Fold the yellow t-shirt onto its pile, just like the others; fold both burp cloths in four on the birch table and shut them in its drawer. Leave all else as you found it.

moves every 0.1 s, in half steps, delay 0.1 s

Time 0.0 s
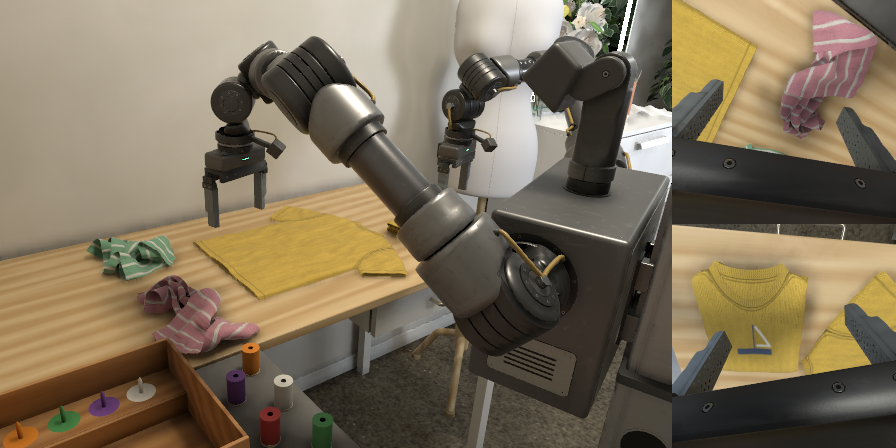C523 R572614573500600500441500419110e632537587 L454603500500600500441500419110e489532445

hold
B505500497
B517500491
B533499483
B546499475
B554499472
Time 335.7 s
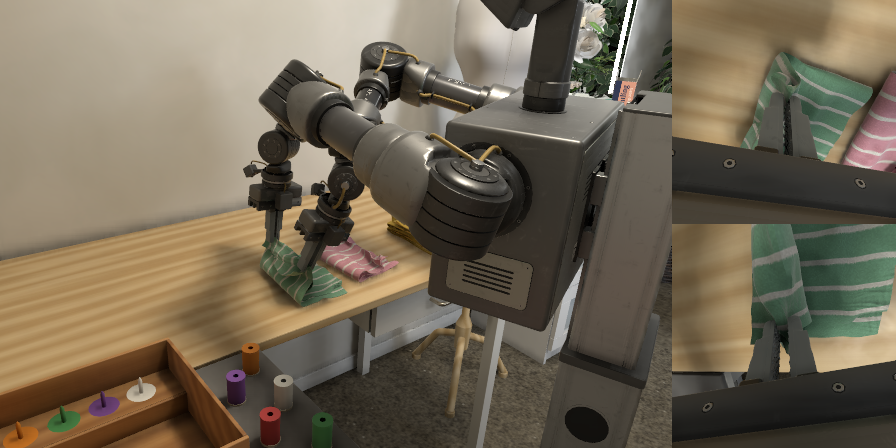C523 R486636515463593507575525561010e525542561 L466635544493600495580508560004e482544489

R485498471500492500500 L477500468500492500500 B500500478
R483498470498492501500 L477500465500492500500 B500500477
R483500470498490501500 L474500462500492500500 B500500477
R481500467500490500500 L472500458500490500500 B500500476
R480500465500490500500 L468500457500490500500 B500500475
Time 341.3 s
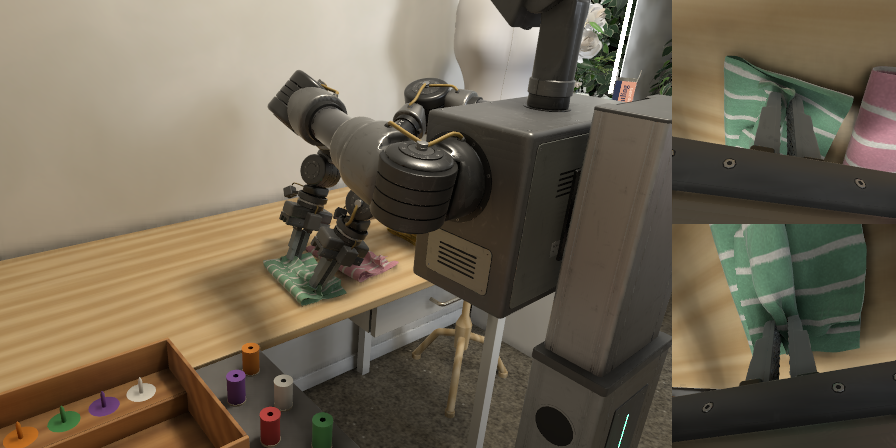C523 R492649519454589500579541545010e551560568 L477650551472594480584534542015e484552515

R504496502500500500517 L504496502500500500508
R504496505 L505496503
R504496505500500500518 L505496503500500500507
R505496503 L505496503
R504496502 L504496502
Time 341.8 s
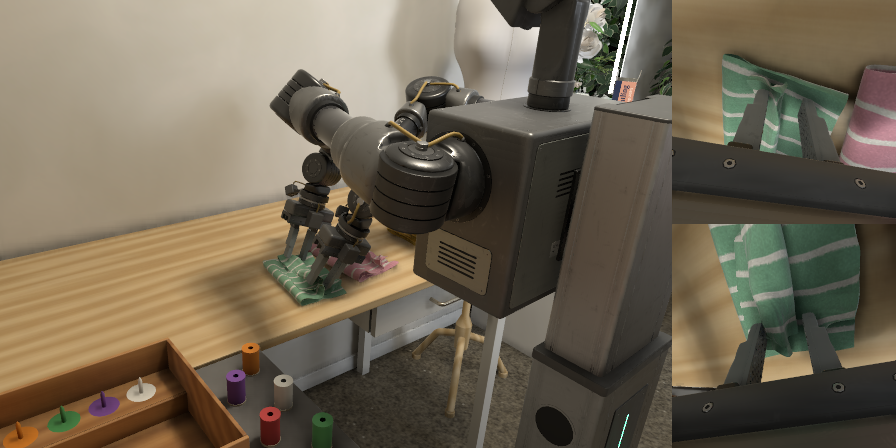C523 R493649520454589500579541545036e552559569 L478649552472594480584534542030e485552516

R503490500500500497500 L503490500502500496500
R500484500503500495500 L500484500505498493500
R497478497505498491500 L496476498508498488500
R496474495508498488500 L493472495510498487500
R491472492509500485500 L489470493513498484500
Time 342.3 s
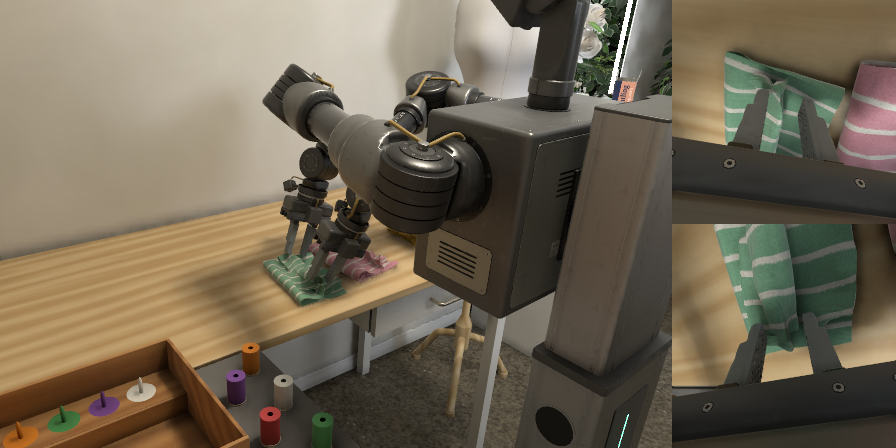C523 R493645520459591502581536547036e550555566 L478645552478596484586527544030e478548512

R487472490510500484500e470456447 L488472492513496482500
R482476487511500481500e468462441 L483474488515496480500
R479480483511498481500 L478478485513496482500
R477486480509498485500 L475486482512498483500
R475492482508498488500e472502446 L475490484513498484500
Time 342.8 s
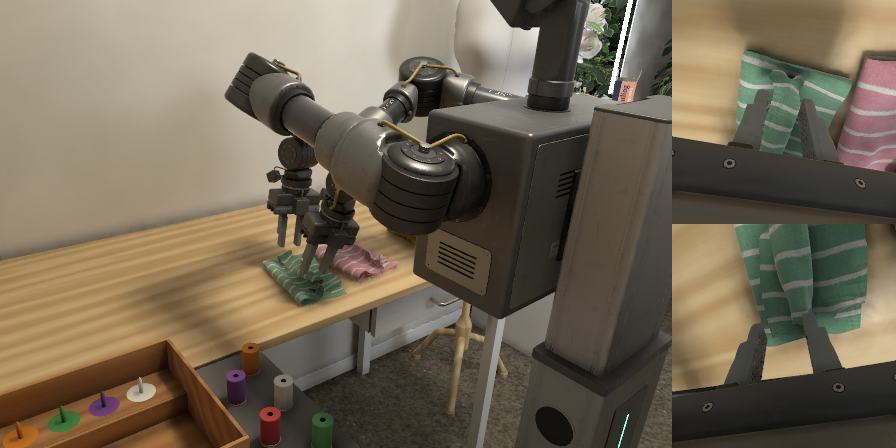C523 R489639516472595509584520550036e543547553 L474640549493600494587509548030e463543500

R472496481507500492500e477558468 L479494486510498487500
R482498487505500493500e486608488 L483496488508498491500e473500476
R496504498503500495500e494596499 L491500495503498495500e483498483
R504504505502500496500e498548501 Le492498491
hold
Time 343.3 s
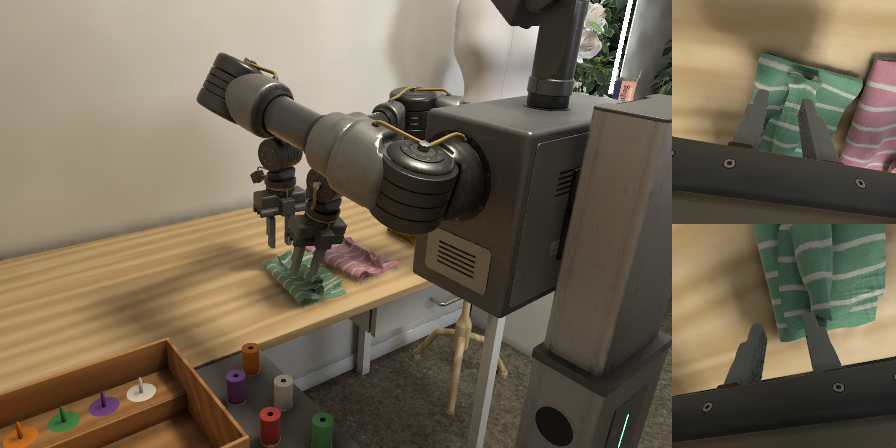C523 R485639514477597513585513551036e540562549 L470639547500600500587500550030e456543493

R502498499
hold
hold
hold
R501500504 L504500505500502500500 B500500502
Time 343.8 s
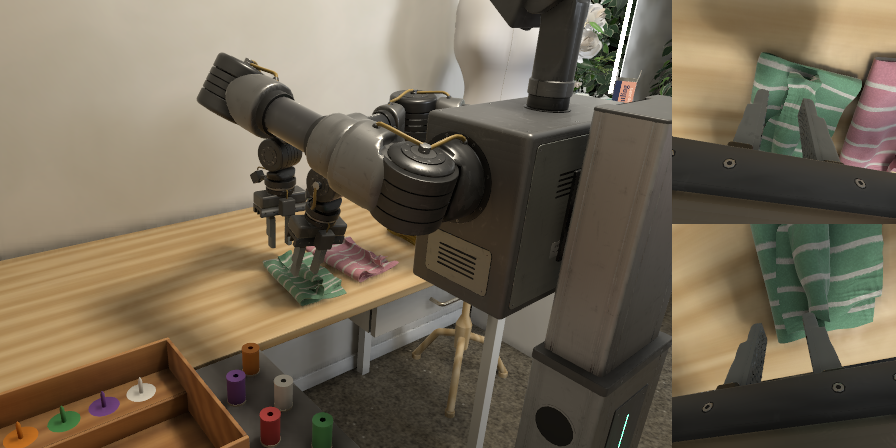C523 R486639514477597513585513551036e540562549 L470639547500600500587500550030e456543493

R503500503500502500500 L507500505 B500500505
R505500506 L509500508500502500500 B500500510
R506500508500504500500 L509500511500502500500 B500500514
R507500512e504492512 L511500514500504500500 B500500517
R509500518500506500500e507488515 L516500520500506500500 B500500520
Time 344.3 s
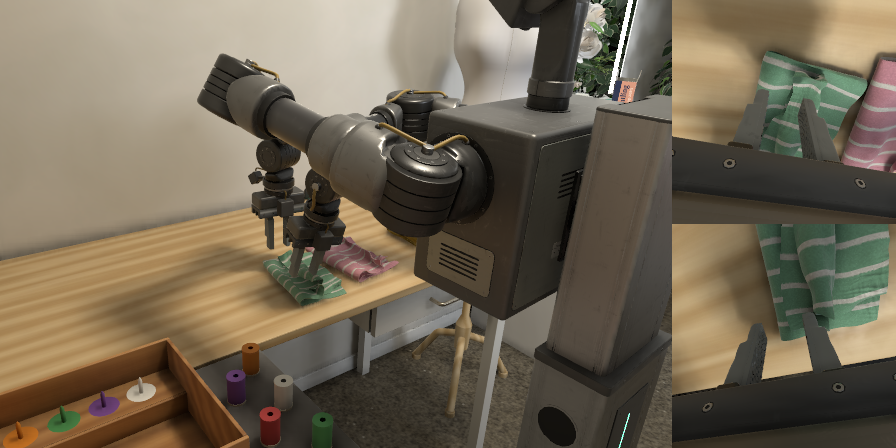C523 R484639512477596512584513552036e537562549 L469639545500600500586500551030e456543490

R513500523500506500500 L520500525500506500500 B500500522
R516500526500508500500 L525500531500508500500 B500500522
R517498530500508500500 L528498534500508500500 B500500522
R518498535500510500500e513490528 L530498537500510500500 B500500521
R519500533500508500500e511488527 L529500536500510500500e521500519 B500500520
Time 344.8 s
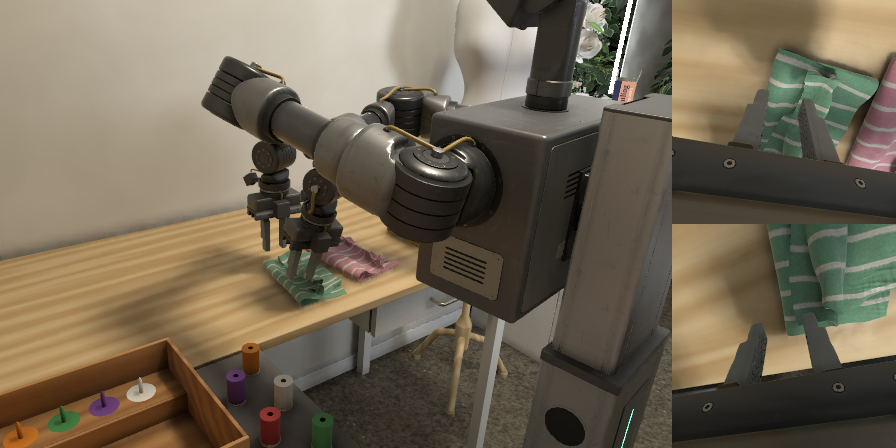C523 R483639511477596512583514553036e532561550 L467639543500600500585500553030e460543487

R518500532502508499500 L527500537500510500500e532500531 B500500517
R517500527500508500500 L526502533500508500500 B500500515
R516498526500508500500 L523498532500506500500 B500500511
R514500524500506500500 L520500525500506500500 B500500507
R512500518500506500500 L518500522
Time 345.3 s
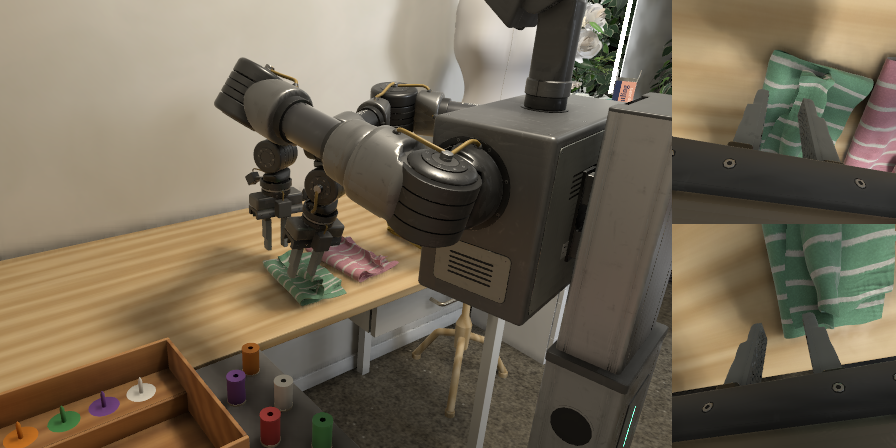C523 R484639513477596513584513552036e530560553 L469639545500600500586500551030e465544488

R510500515 L514500517500504500500
R506500511500504500500 L510500512
R503500507 L506500508500502500500
L504500505500502500500
hold
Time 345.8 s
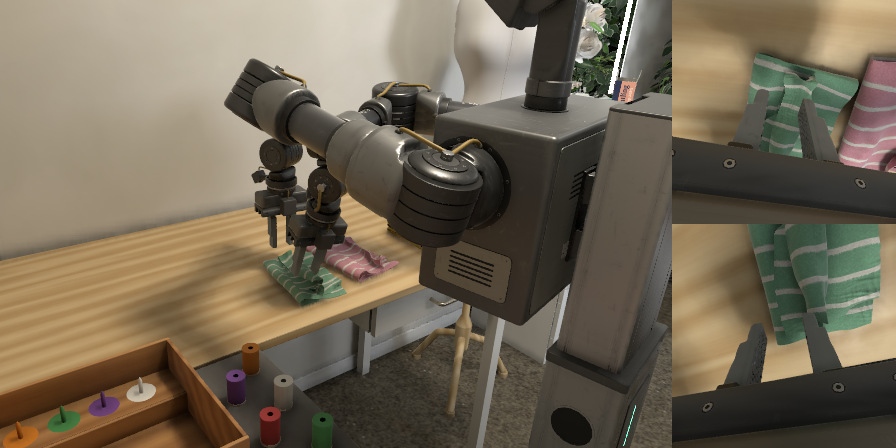C523 R486639515477596513586513550036e531560555 L471639548500600500587500549030e468545491

hold
hold
R499506498502500496495 L500506500502500499496
R497510497503502495488e491494479 L502512499503500497492
R496516495504502492500e489490473 L500518497502502496500
R493516495505502491493e488482469 L500518497503502495494
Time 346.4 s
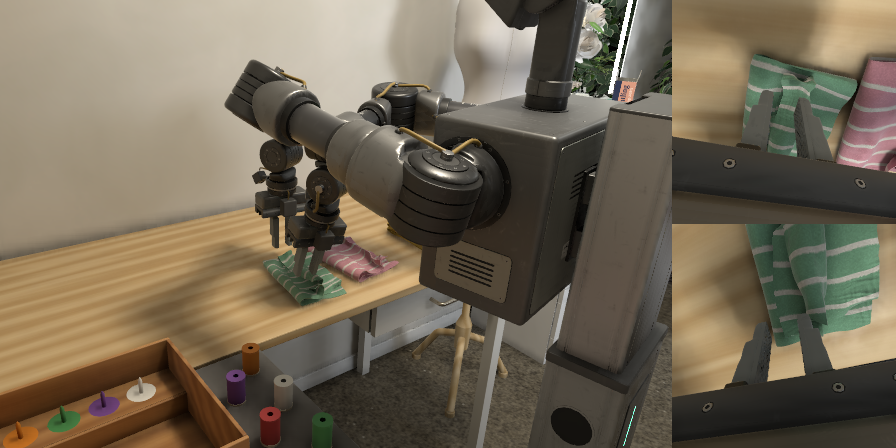C523 R486640515480597515586511549024e530559553 L471641548501600501587499549022e467546490

R493520495507502489500e486492463 L500520497
R492518496507502489493e486490460 L502520499505502496496
R495520497507502489500e487494462 L502520499505502496500
R495518497505502491500e488496463 L499520498503502495497
R495516497504502492500e490514472 L499516498503500495500
